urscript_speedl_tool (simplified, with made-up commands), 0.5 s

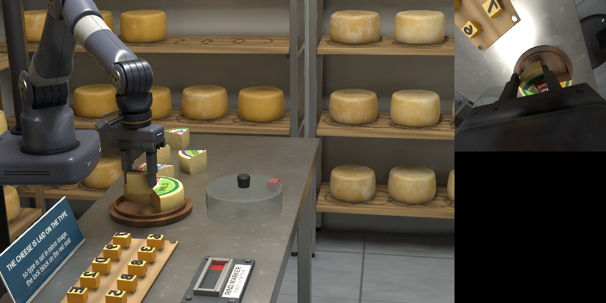R -203 552 1527, 1 100 -1, -88 1 47, 50. Base. Camera 655, -1 31 95, 100 3 0

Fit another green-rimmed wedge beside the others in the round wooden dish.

speedl(in_tool([-0.011, -0.005, 0.087, 0.00, 0.00, 0.00]), a=5)
rq_move(146)
set_base([0.000, 0.000, 0.000])
